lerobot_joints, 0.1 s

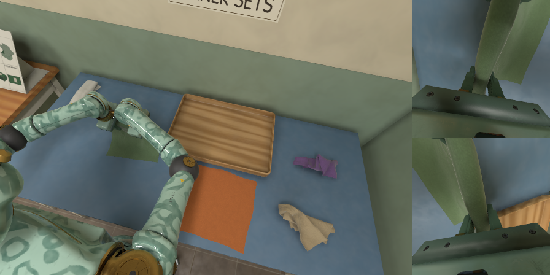R joints 77 6 -73 75 86 -110 8, 579 1 97, 27 0 -96, 96 0 27, 26. L joints 69 26 -63 92 86 -112 2, 578 128 97, 29 -1 -96, -96 -1 -29, 27. Torso joints 286. Base. Camera 136 -342 874, 53 8 -85, 24 -97 5
{"right_j1.pos": 77.3, "right_j2.pos": 5.9, "right_j3.pos": -73.4, "right_j4.pos": 74.8, "right_j5.pos": 85.8, "right_j6.pos": -109.6, "right_j7.pos": 8.3, "right_grip.pos": 24, "left_j1.pos": 69.4, "left_j2.pos": 25.8, "left_j3.pos": -63.4, "left_j4.pos": 91.6, "left_j5.pos": 85.8, "left_j6.pos": -111.9, "left_j7.pos": 2.2, "left_grip.pos": 24, "t1.pos": 286.5, "forward.pos": 0.0, "left.pos": 0.0, "turn_left.pos": 0.0}

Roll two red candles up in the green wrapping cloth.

{"right_j1.pos": 79.1, "right_j2.pos": 6.9, "right_j3.pos": -73.6, "right_j4.pos": 78.7, "right_j5.pos": 81.8, "right_j6.pos": -109.3, "right_j7.pos": 11.0, "right_grip.pos": 20, "left_j1.pos": 70.0, "left_j2.pos": 26.3, "left_j3.pos": -61.9, "left_j4.pos": 95.0, "left_j5.pos": 81.7, "left_j6.pos": -112.1, "left_j7.pos": 3.2, "left_grip.pos": 20, "t1.pos": 286.3, "forward.pos": 0.0, "left.pos": 0.1, "turn_left.pos": 0.0}
